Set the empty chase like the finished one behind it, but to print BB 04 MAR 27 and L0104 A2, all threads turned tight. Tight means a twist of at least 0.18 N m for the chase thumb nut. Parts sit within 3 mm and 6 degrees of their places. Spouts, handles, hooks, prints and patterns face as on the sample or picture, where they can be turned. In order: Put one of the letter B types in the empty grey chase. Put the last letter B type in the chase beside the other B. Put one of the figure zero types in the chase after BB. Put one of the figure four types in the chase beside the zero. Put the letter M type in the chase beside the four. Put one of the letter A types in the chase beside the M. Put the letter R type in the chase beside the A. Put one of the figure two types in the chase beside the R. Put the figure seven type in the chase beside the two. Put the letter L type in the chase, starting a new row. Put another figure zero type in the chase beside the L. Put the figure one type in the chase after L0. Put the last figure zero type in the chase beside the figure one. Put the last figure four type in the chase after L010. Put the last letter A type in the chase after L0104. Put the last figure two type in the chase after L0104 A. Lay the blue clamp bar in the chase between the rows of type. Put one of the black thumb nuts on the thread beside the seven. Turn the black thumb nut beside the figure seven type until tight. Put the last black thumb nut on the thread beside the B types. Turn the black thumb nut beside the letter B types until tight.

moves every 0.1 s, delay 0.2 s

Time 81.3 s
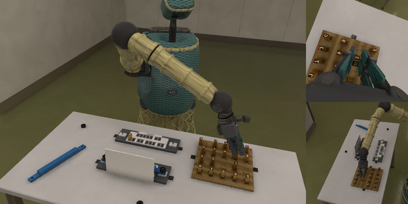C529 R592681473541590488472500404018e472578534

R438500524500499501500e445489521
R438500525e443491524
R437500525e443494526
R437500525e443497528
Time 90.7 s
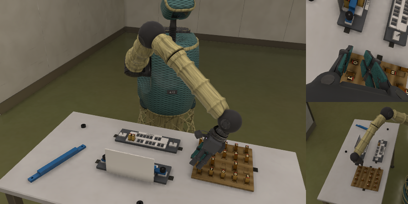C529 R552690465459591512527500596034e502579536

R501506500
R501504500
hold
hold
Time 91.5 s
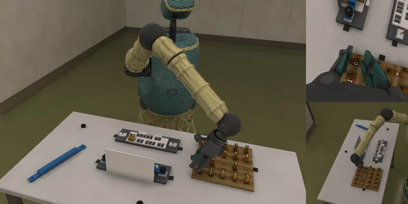C529 R552694465459591512528500596028e503581535

hold
hold
R500493501
R500484501
R500474501
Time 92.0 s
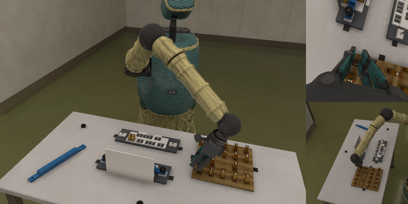C529 R552694465459591512528500596018e503581535

R499470501500499500500
R497477502500496500500
R494488503500492500500
R489496505500487500500
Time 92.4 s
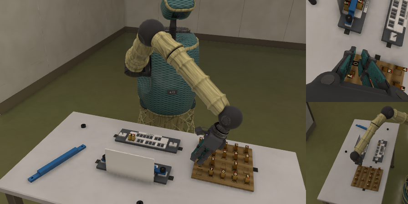C529 R552684465459591511527500596018e502576537

R485499508500481500500
R481499512500474500500
R477499514500468500500
R474499516500464500500
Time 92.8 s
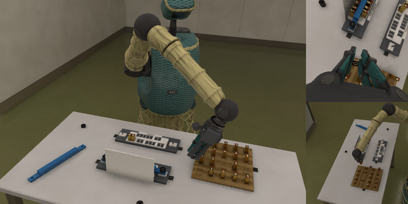C529 R548681467458591503508500600018e496571541

R472499518500460500500
R470499520500457500500
R470499521500455500500
R470499521500455500500
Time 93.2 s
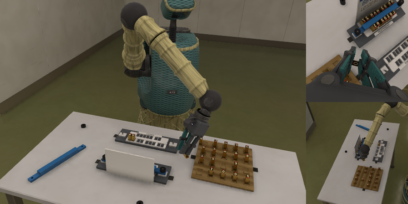C529 R537681474462591481456500590018e480561548

R471499522500455500500
R471500523500455500500
R472500523500456500500e423510522
R473500523500458500500e429511525
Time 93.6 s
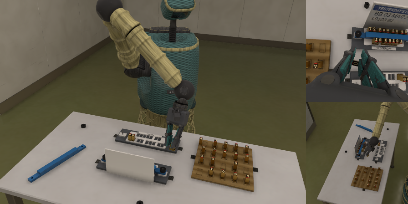C529 R524681483482591461409500542018e452556557

R475499523500459501500e429519525
R476500523500462501500e428529522
R477500520500465500500
R478500519501467500500
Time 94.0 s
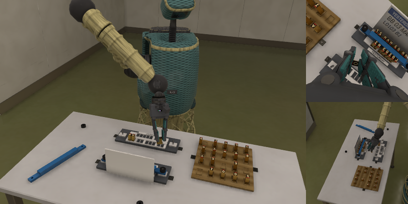C529 R512681494509590458402500479018e420562568

R480500520501467501500
R480500520500468501500
R479500519500469501500
R480500518500471500500
